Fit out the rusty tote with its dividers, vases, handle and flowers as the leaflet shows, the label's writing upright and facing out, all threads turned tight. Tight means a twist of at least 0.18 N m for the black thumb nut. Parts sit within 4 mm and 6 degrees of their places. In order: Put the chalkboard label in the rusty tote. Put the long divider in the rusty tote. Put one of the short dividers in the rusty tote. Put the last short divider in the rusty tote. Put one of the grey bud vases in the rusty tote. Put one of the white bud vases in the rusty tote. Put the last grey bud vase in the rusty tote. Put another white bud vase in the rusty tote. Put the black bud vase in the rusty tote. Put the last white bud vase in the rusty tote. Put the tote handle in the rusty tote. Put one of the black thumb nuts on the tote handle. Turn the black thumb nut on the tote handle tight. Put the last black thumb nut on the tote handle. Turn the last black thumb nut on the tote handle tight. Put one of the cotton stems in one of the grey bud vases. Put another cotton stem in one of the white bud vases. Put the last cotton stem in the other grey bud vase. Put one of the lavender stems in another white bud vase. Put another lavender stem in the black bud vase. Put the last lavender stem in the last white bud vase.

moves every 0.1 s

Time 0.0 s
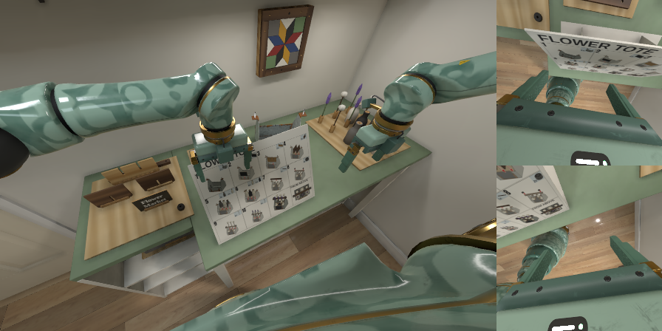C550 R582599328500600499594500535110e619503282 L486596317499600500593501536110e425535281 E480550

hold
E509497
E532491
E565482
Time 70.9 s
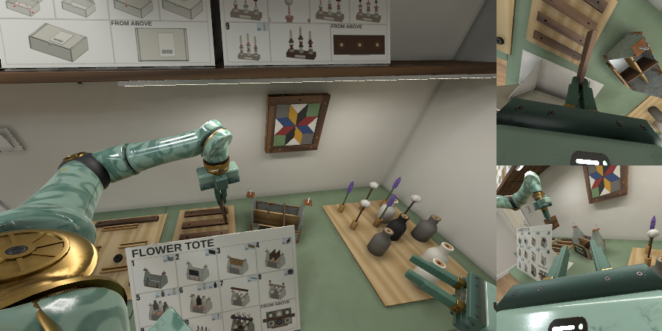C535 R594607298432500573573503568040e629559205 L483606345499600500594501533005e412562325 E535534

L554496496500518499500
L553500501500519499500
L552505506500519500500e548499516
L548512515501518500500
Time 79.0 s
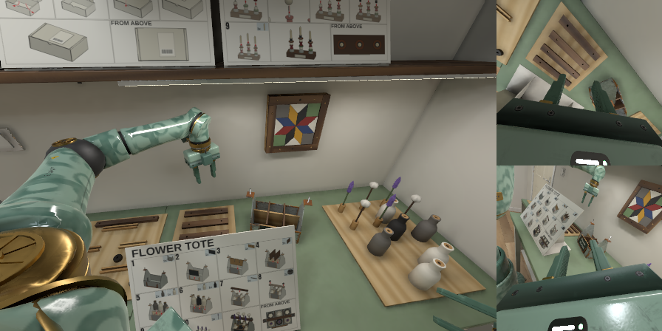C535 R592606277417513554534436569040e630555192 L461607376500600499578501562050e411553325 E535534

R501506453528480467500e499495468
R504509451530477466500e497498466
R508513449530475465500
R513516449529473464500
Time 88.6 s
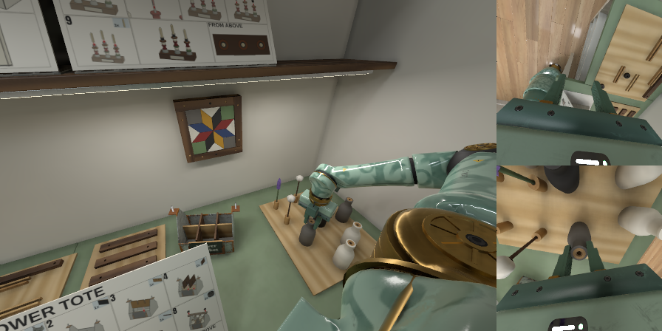C535 R560641351500600500573500432027e610550313 L346607219501600499457501590050e384553158 E458534

R500500500500500500493
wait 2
R501499500500500500504
R500497500
R498486499
R493475497500501500500e506500493
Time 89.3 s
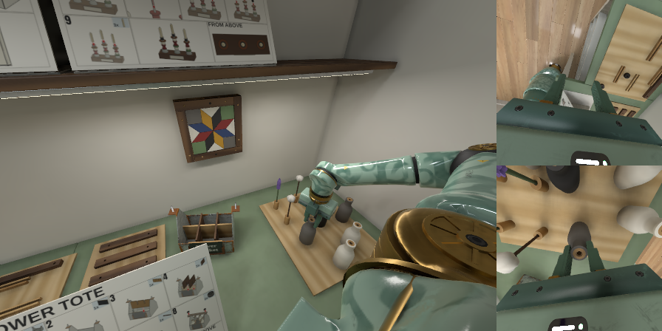C535 R560637350500600500573500432027e610549312 L346607219501600499457501590050e384553158 E458534

R477472491500503500500e499501499
R461473486500505500500e492502511
R453474485500506500500
R452475485500506501500
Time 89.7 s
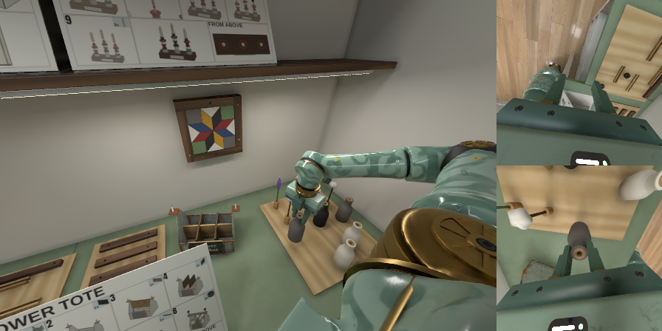C535 R544626345501600500568500427027e608550315 L346607219501600499457501590050e384553158 E458534

R452474485500506501500
R453474486500506501500
R452474487500506501500
R451474489499506500500
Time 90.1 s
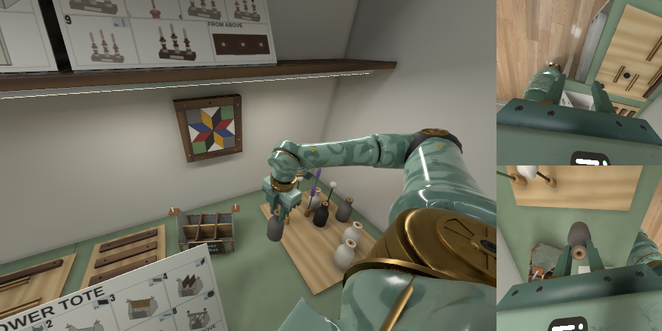C535 R523615339500600501561500421027e596549327 L346607219500600499457501590050e384553158 E458534

R451474491499506500500e458490529
R451474494500505501500e456488525
R450476496501505501500e454488522
R449478498500506501500e450489519
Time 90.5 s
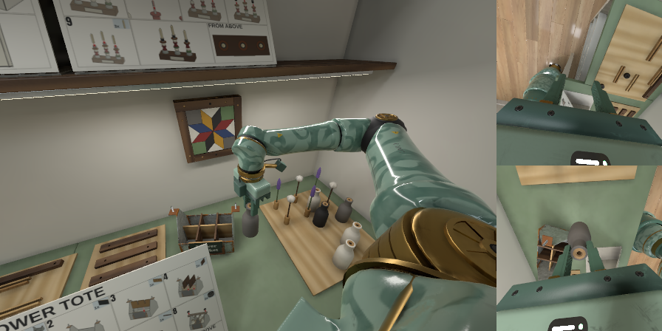C535 R502605337501600501554500416027e576545339 L346608219500600499457501590050e384554158 E458534

R448480502500506501500
R448483506500506500500
R448486511500506500500
R449491516501506501500
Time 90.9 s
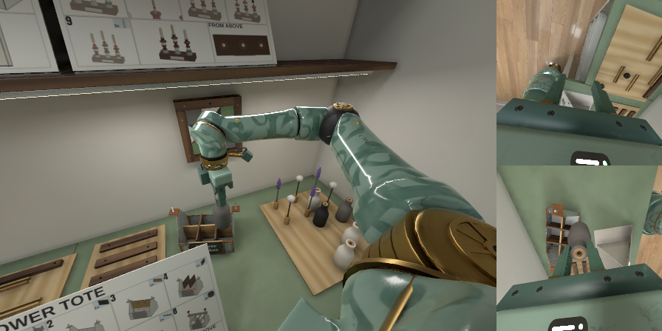C535 R479598341502600500546499411027e553540344 L346608219500600499457501590050e384554158 E458534

R451497522501506501500
R453503527501506501500
R457509531501506501500
R462513534501506501500
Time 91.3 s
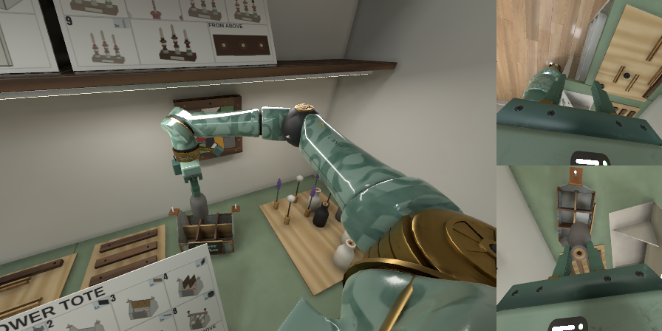C535 R459600352501600500537500407027e533541342 L346608219500600499457501590050e384554158 E458534

R469515533501505501500
R476515529501504501500
R485511520501503500500
R493506513
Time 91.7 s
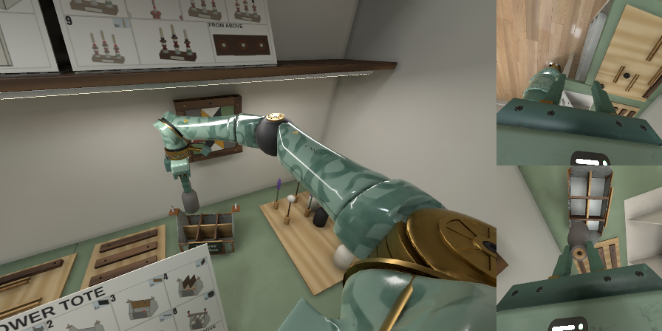C535 R450605362501600500532500405027e518545338 L346608219500600499457501590050e384554158 E458534

R498503507
R500501504
hold
hold
hold
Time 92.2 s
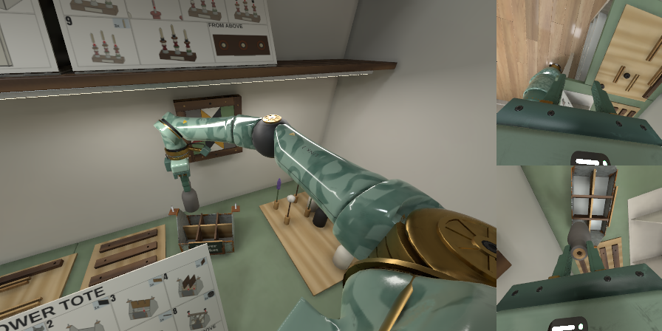C535 R449606364501600501532501405027e516545338 L346608219501600499457501590050e384554158 E458534

hold
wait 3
R499508499
R497518498
R496524497
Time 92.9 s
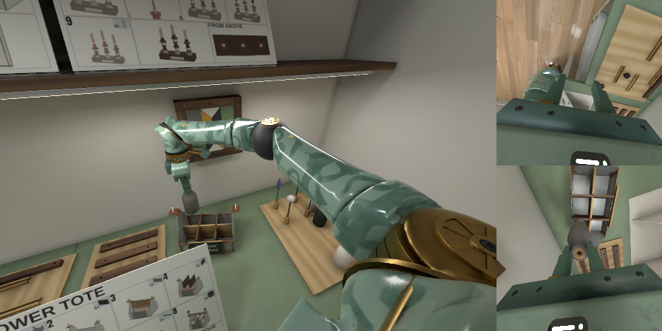C535 R449609364501600501532500405027e515548337 L346608219501600499457501590050e384554158 E458534

R495523497
R497521498500500499500
R499518499
R499516499
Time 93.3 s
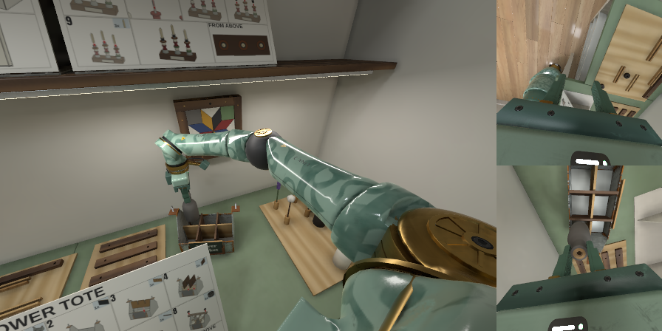C535 R447620363502600501532500405027e512553336 L346608219501600499457501590050e384554158 E458534

R500516499
R501521499
R501525500
R501527499
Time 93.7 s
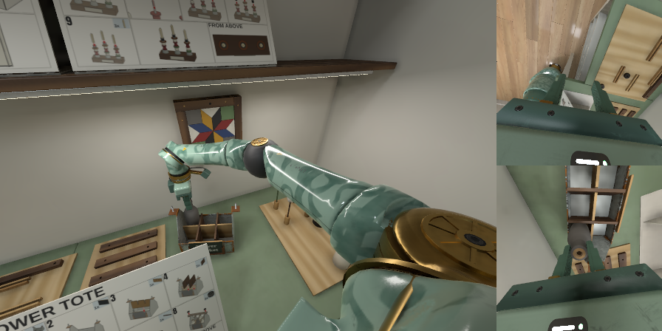C535 R447629363502600501532500405027e510558334 L346608219501600499457501590050e384554158 E458534

R501527499
R501525500
R500521500
R501515500
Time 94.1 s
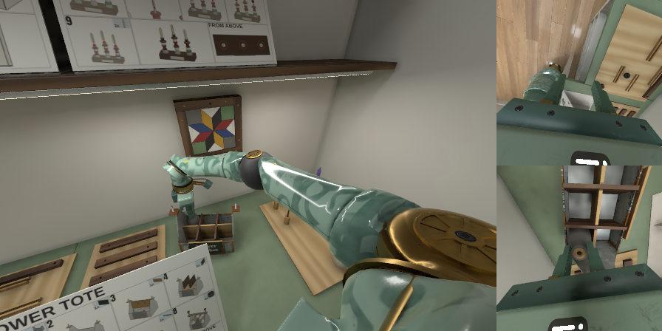C535 R447640363502600500532500405027e508565331 L346608219501600499457501590050e384554158 E458534

R501508500
R501503499
R500501499
hold
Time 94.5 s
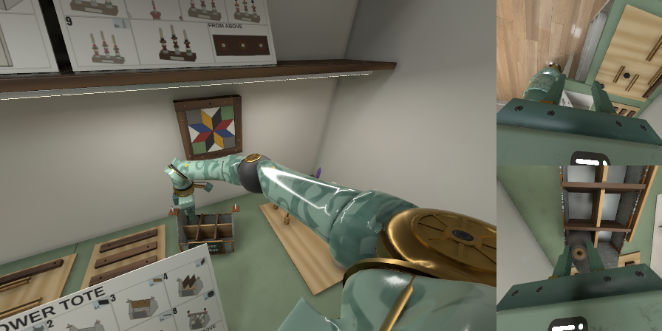C535 R447642363502600501532500405027e507566331 L346608219500600499457501590050e384554158 E458534

hold
R499501499
R498500499
hold
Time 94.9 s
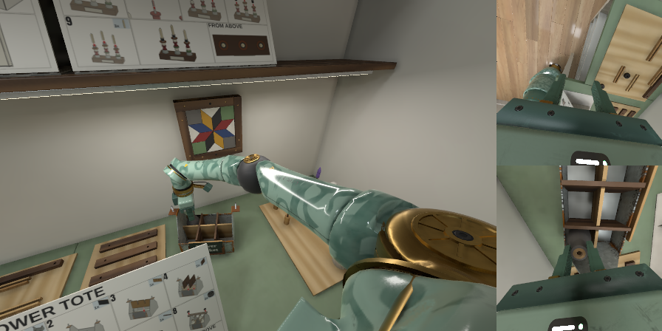C535 R446642363502600501532500405027e507566330 L346608219501600499457501590050e384554158 E458534

hold
hold
R501500500500500500514
hold
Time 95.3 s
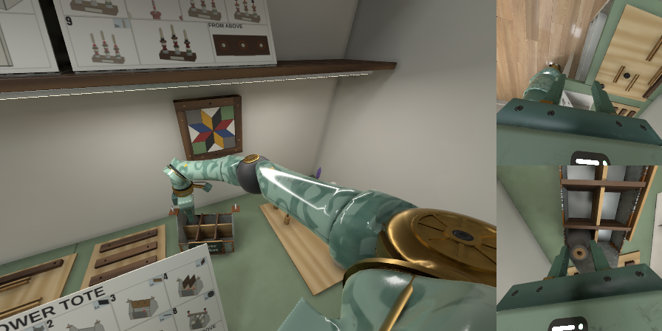C535 R446642363502600501532500405041e507566330 L346608219501600499457501590050e384554158 E458534

hold
hold
R500493500
R500480500
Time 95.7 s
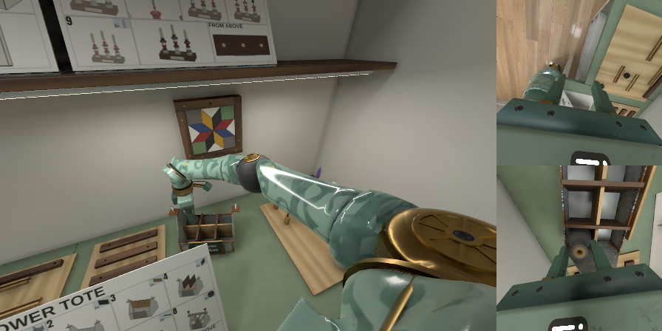C535 R446640363502600501532500405041e507566331 L346608219501600499457501590050e384554158 E458534

R506470501
R516466503500498500500
R530469507500497500500
R542474510500496501500
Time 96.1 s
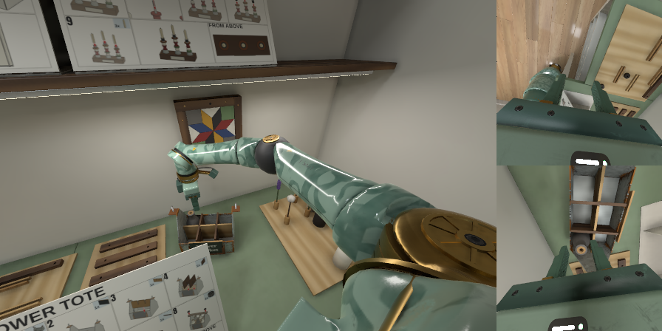C535 R455627365501600502535501406041e518557338 L346608219501600499457501590050e384554158 E458534

R549480511499495500500
R551482511499495500500
R551483511499495500500
R552485511499494500500
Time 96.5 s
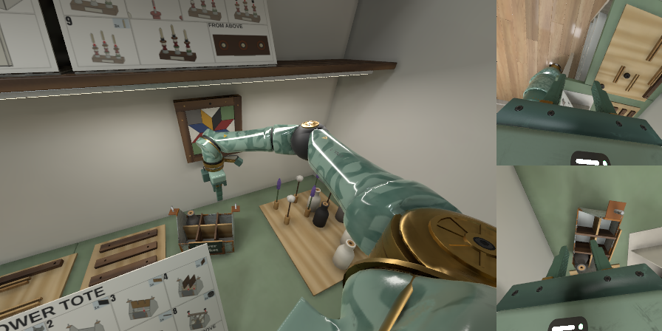C535 R476620370500600501542501409041e540551344 L346608219501600499457501590050e384554158 E458534

R552486511499494499503
R553487512500495499500
R553488512500495499503
R553489512499495500500
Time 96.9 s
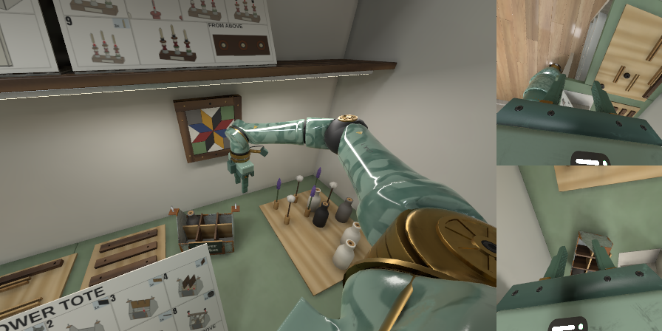C535 R498615375501600501549501413047e560547343 L346608219501600499457501590050e384554158 E458534

R554490512499495500500
R554491512500495499500
R553492512500495499500
R553494511500495500500
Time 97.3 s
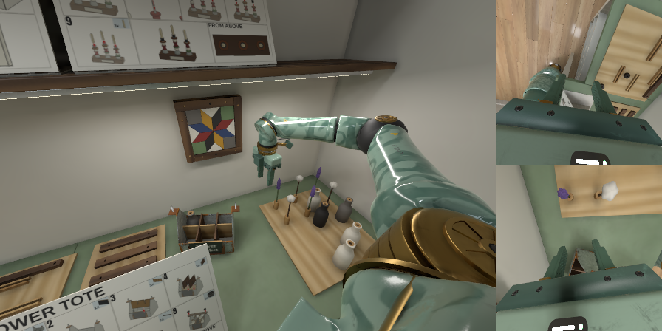C535 R521611380500600501556501417047e577546338 L346608219501600499457501590050e384554158 E458534

R554495512500495500503
R554497512500495499500
R553499512500495499500
R553501512500495500500
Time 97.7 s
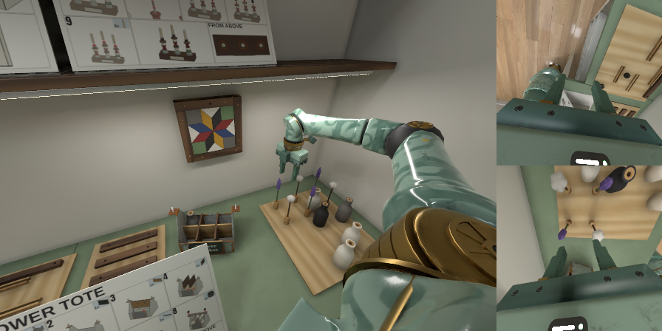C535 R544610385500600501562501422050e590546331 L346608219501600499457501590050e384554158 E458534

R553504512500495500500
R552508511500495499500
R550514511500495499500
R548521511500495499500
